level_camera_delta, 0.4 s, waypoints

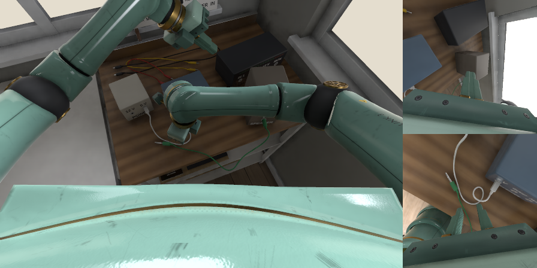R -58 548 250, -10 99 9, 39 -5 92, 32. L 29 365 422, 70 71 8, 71 -68 -18, 0. Base. Head 0 66. Camera 1409, 0 91 41, 100 0 0

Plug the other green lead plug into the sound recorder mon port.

R440532492494472500500 L500500500500500500501 B500500500
